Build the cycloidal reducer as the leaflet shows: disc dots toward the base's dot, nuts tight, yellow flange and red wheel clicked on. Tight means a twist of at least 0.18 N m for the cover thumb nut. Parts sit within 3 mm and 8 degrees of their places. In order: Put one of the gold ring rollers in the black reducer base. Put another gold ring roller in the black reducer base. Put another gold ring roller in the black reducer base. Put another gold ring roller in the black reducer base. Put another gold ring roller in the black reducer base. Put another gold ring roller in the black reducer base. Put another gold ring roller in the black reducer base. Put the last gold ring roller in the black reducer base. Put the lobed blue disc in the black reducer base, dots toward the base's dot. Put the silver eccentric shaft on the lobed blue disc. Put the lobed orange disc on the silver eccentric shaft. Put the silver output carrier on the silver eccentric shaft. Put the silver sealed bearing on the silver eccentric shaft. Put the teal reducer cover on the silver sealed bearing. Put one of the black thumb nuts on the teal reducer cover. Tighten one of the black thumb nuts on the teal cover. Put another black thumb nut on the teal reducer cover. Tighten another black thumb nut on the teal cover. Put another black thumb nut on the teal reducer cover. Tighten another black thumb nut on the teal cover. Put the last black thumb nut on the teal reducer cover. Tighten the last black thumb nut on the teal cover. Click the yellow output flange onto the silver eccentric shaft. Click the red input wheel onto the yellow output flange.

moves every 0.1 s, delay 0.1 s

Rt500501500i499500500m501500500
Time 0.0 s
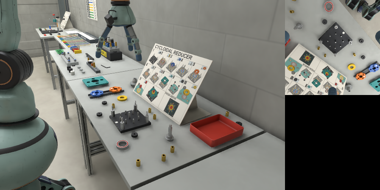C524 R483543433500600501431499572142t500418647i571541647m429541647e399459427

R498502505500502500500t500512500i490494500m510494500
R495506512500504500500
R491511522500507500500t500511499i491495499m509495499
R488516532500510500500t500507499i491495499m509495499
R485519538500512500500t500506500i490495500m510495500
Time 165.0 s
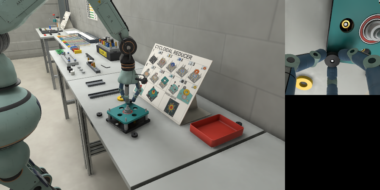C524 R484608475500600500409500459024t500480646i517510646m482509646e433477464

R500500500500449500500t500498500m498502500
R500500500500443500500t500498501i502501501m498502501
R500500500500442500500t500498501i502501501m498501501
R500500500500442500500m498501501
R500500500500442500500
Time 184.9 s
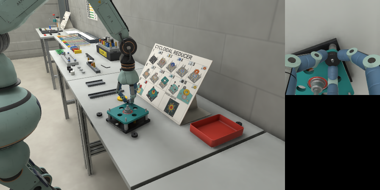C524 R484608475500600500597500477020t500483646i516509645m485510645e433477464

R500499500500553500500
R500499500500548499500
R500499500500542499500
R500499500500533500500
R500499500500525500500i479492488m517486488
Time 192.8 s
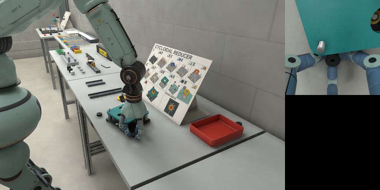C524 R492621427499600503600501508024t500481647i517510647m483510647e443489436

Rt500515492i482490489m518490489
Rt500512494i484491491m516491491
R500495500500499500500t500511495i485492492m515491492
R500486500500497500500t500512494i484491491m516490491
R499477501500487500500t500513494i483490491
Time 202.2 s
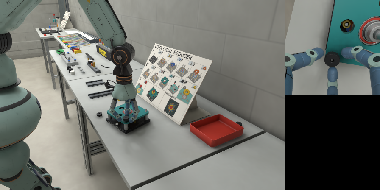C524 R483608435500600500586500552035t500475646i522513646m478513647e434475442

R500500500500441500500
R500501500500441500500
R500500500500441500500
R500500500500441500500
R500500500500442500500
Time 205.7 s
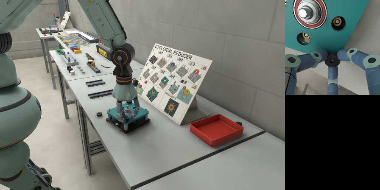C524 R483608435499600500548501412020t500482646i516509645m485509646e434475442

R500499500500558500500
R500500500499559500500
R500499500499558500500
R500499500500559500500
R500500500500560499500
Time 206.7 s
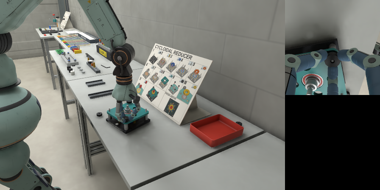C524 R483608435500600500400500500020t500482646i515509645m485509646e434475442

Rt500509496i490495495m512490493
hold
Ri490494495
Rm512491493
R500500500500499500500t500505498i495497498m506495497
R500500500500497500500t500501500i499500500m501500500
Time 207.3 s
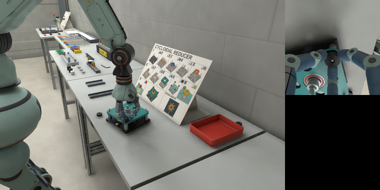C524 R483608435500600500400500501020t500482646i516509645m485509646e434475442

R500499500500492500500t500498500i502501500m498501500
R500500500500485500500t500496500i504502500m497502500
R500500500500472500500t500496499m497502499
R500500500500455500500t500497500
R500500500500445500500t500498500m497502500
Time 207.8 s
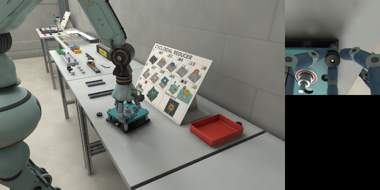C524 R483608435500600500406500467029t500477646i519511646m481511646e434475442

R499500500500442500500t500498501i502501501
R499500500500441500500m498501501
R500500500500441500500
R501500500500442501500t500499500i501501500
R501500500500441501500
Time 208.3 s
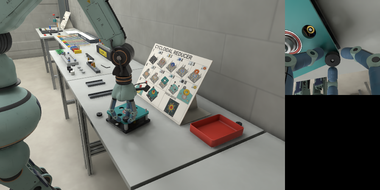C524 R483608435500600500486500401034t500475647i521512646m478513647e434475442

R500500500501441500500
R499500500501442500500
R500500500500442500500
R500500500500441500500
R500500500500442500500
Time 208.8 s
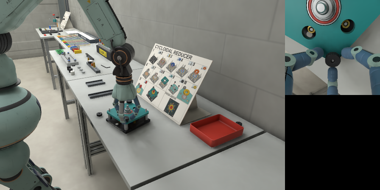C524 R483608435500600500583500444035t500475647i522513646m478513647e434475442

R500500500500442500500
R500500500500441500500
R500500500500441500500
R500500500500441501500
R500500500500441501500
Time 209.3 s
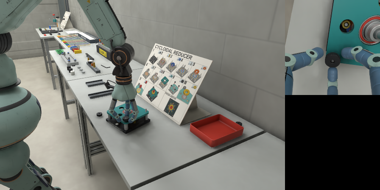C524 R483608435500600500588500548035t500475647i522513646m478513647e434475442

R500500500500441500500
R500500500500441500500
R500500500500441500500
R500500500500442500500
R500500500500442500500
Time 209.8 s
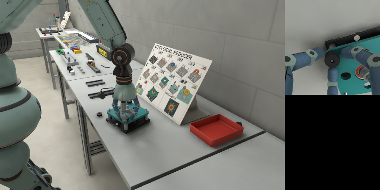C524 R483608435500600500495500600035t500475647i522513646m478513647e434475442

R500500500500442500500
R500500500500442500500
R500500500500441500500
R500500500500454500500
R500500500500478500500
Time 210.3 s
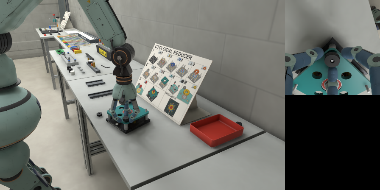C524 R483608435500600500409500542035t500475647i522513646m478513647e434475442

hold
hold
R500500500500502500500t500505500i496498500m504497500
R500499500500505500500
R500499500500512500500t500505500i496498500m504497500
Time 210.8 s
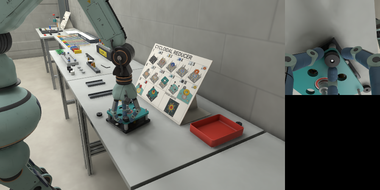C524 R483608435500600500406500535031t500477647i520512646m480512647e434475442

R500500500500521500500t500505500i496498500m504498500
R500501500500537500500t500502499i498499499m503499499
R500500500500551500500t500507497i492495496m509495496
R500500500500557500500t500512494i485491492m515490491
R500500500500558500500t500515492i482489489m519488488
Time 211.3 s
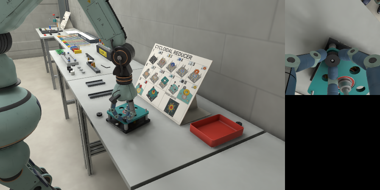C524 R483608435500600500446500584022t500481646i516509646m484510646e434475442

R500500500500559500500i482490490
R500500500500559500500t500514493m517489489
R500499500500558500500
R500499500500559500500
R500500500500559500500
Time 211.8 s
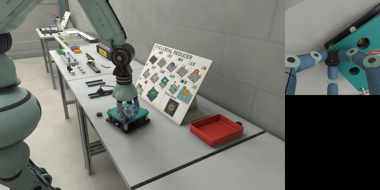C524 R483608435500600500551500586020t500482645i515509645m485509645e434475442

R500500500500559500500
R500499500500558500500
R500499500500559500500
R500500500500559500500
R500500500500558500500
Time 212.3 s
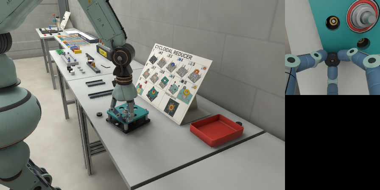C524 R483608435499600500600501492020t500482645i515509645m485509645e434475442

R500499500500559500500
R500499500500559500500
R500500500500559500500
R500500500499559500500
R500499500499559500500
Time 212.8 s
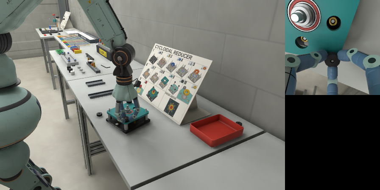C524 R483608435499600501537501407020t500482645i515509645m485509645e434475442

R500500500500559499500
R500500500500558499500
R500499500500558500500
R500500500500559500500
R500500500500558500500m517488489
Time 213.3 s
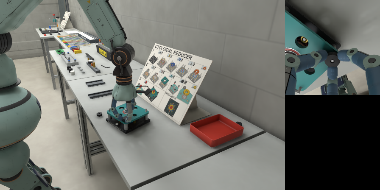C524 R483608435500600500441500419020t500482645i515509645m485509645e434475442

R500499500500558500500
R500500500500555500500
R500500500500534500500
hold
hold
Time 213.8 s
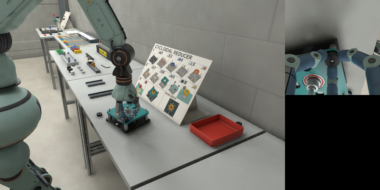C524 R483608435500600501400500502020t500482645i515509645m485508645e434475442

hold
R500499500500499500500t500507497i491495496m509494496
R500499500500496500500t500501500i499500500m501500500
R500499500500488500500t500498500i502501500m498501500
R500499500500479500500t500496500i504502500m497502500
R500500500500463501500
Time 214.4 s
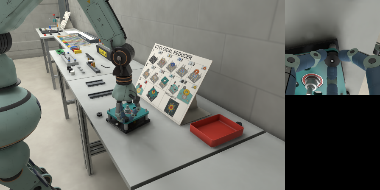C524 R483608435500600501400500493023t500481646i516511646m483509646e434475442

R500500500500449500500
R500500500500443500500t500498500i502501500m498502500
R500500500500441500500t500498500i502501500m497502500
R500500500500441500500i502501501
R500500500500442500500t500498501i502500501
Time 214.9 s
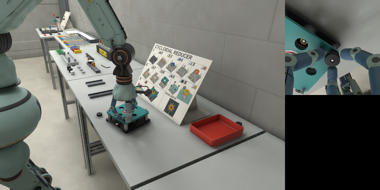C524 R483608435499600500445500417031t500476646i520512646m480511646e434475442

R500500500500442500500
R500500500501442500500i501500500
R500500500501442501500
R500500500500442500500
R500500500500441500500
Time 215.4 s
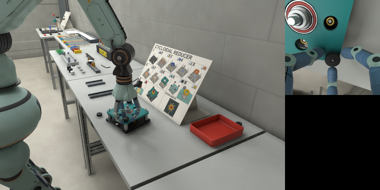C524 R483608435499600501549501413035t500474647i522512646m478512646e434475442

R500500500500441500500
R500500500500442500500
R500500500500441500500
R500500500500442500500
R500500500500442500500
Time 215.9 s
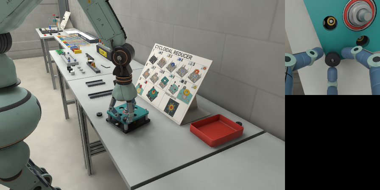C524 R483608435500600500600500506035t500474647i522513646m478512646e434475442

R500500500500443501500
R500500500500442501500
R500500500500441500500
R500500500500442500500
R500500500500442500500
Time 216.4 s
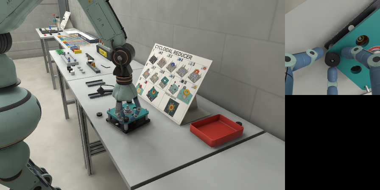C524 R483608435499600500539500592035t500474647i522513646m478512646e434475442

R500500500500441500500
R500500500500442500500
R500500500500442500500
R500500500500442500500
R500500500500446500500
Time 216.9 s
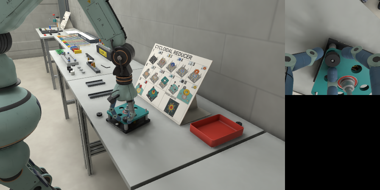C524 R483608435500600500444500583035t500474647i522513646m478512646e434475442

R500500500500467500500
R500500500500488500500
hold
hold
R500500500500502500500t500506499i496498500m504498500
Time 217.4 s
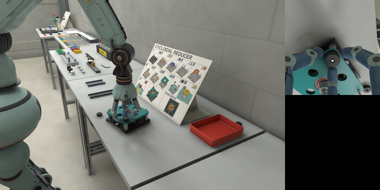C524 R483608435500600500406500534035t500474647i522513646m478512646e434475442

R500500500500505500500t500506499
R500501500500512500500t500505500i496498500
R500501500500521500500t500504500i496498500m504498500
R500500500500537500500t500499500i499499500m501500500
R499500500500551500500t500504498i494496497m506497497
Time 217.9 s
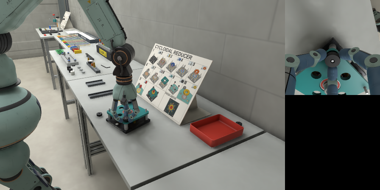C524 R483608435500600500414500551025t500480646i518510646m482510646e434475442

R499500500500557500500t500510495i487493493m512492493
R500500500500558500500t500516493i481490489m518488489
R500499500500558500500t500515493
R500499500500559500500i483492491m516488490
R500499500500559500500m516487490
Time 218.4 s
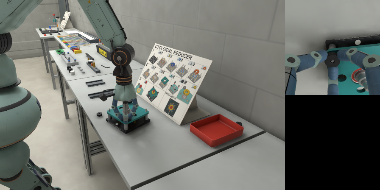C524 R483608435500600500500500600020t500482646i515508645m485510645e434475442

R500499500500558500500
R500499500500558500500
R500499500500558500500
R500499500500559500500
R500499500500558500500
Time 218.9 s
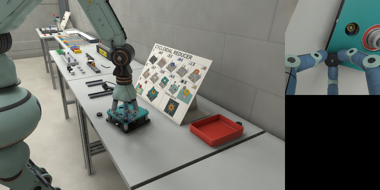C524 R483608435499600500590500544020t500482645i515508645m485510645e434475442

R500499500500559500500
R500499500500559500500
R499499500500559500500m515486490
R499499500500559500500
R499499500499559500500
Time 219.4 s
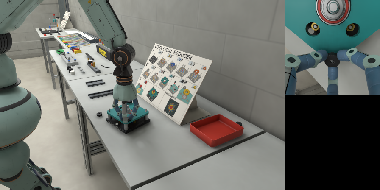C524 R483608435499600501580501440020t500482645i515509645m485510645e434475442

R499499500499559500500
R499499500500558500500
R499499500500558500500
R499499500500559500500
R499499501499559500500
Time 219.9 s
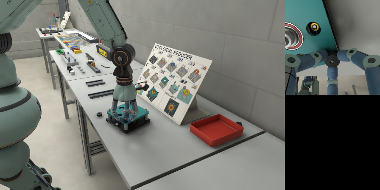C524 R483609435499600501483500402020t500482646i515509645m484509645e434475442

R499499501499559500500
R499499501500558500500
R499499501500559500500
R500499501499554500500
R500499501499533500500
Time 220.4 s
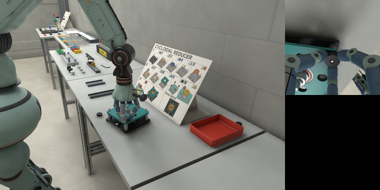C524 R483609435499600501404499473020t500482646i515509645m484509645e434475442

R500499501500512500500
hold
hold
R500498501500498500500t500507497i491495496m508493496
R500498501500495500500t500499500i499500500m501500500
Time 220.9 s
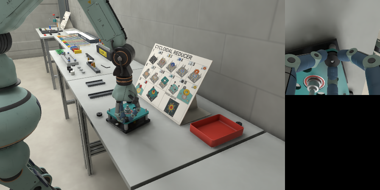C524 R483609435499600500400499503020t500482646i515509645m484509645e434475442

R500498501500488500500t500498500i502501500m498501500
R500498501500478500500t500496500i503502500m497502500
R500499500500462500500i503501499
R500500500500448500500
R500500500501443500500t500499500
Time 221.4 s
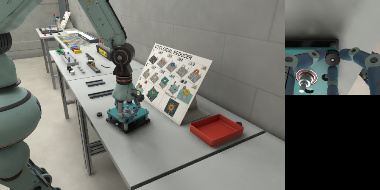C524 R483608435499600500405499467027t500478646i518511646m482511646e434475443

R500500500501442500500t500498500i502501501m498501500
R500500500500441500500
R500500500500442500500i502502501m498501501
R500500500500441500500t500499501m498501501
R500500500500442500500
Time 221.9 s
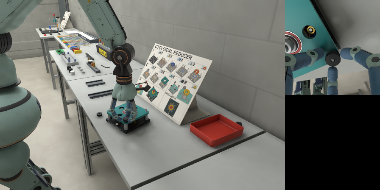C524 R483608435499600500486500401032t500476646i521512646m480512646e434475443

R500500500501442500500i501500500
R500500500501441501500
R500500500500442500500
R500500500500442500500
R500500500500441500500
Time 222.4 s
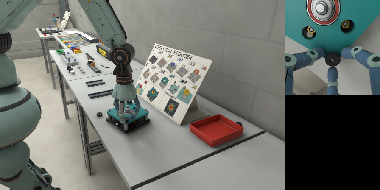C524 R483608435499600500582501443034t500475647i522512646m478513647e434475442

R500500500500441500500
R500500500500442500500
R500500500500441500500
R500500500500442501500
R500500500500441501500
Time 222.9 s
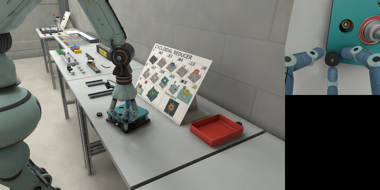C524 R483608435500600500587500549034t500475647i522512646m478513647e434475442

R500500500500441500500
R500500500501441500500
R500500500500442500500
R500500500500442500500
R500500500500441500500
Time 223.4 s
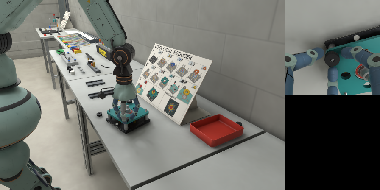C524 R483608435499600500495500600034t500475647i522512646m478513647e434475442

R500500500500442500500
R500500500500441500500
R500500500500446500500
R500500500500467500500
R500500500500489500500
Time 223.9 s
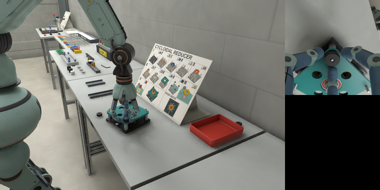C524 R483608435499600500409499541034t500475647i522512646m478513647e434475443

hold
hold
R500501500500502500500t500506500i496498500m504497500
R500501500500504500500
R500501500500511500500t500506500m504497500
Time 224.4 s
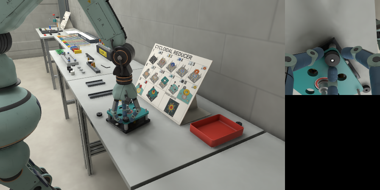C524 R483608435499600500406499533033t500476647i521512646m479512647e434475443

R500500500500521500500i496498500m504498500
R500500500500537500500t500503499i498499499m503499499
R500500500500551500500t500508496i492495496m509495495
R500500500500557500500t500513493i486492492m514491491
R499500500500558500500t500514493i484492491m515490491
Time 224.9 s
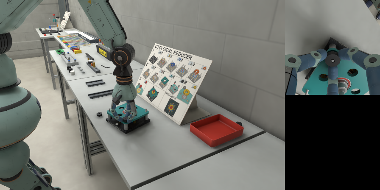C524 R483608435499600500437499578022t500481647i517509646m484510646e434475442

R499499500500559500500t500514493i483491491m516490491
R500499500500558500500t500515493i483491491m516489491
R500499500500558500500m517489490
R500499500500559500500
R500499500500559500500
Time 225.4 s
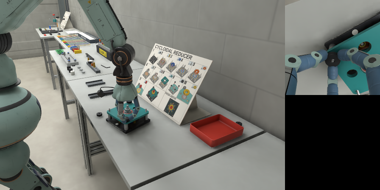C524 R483609435500600500541500591020t500482646i516509645m485509645e434475442

R500499501500559500500
R500499501500559500500
R500499500500559500500
R500499500500559500500
R500499500500559500500
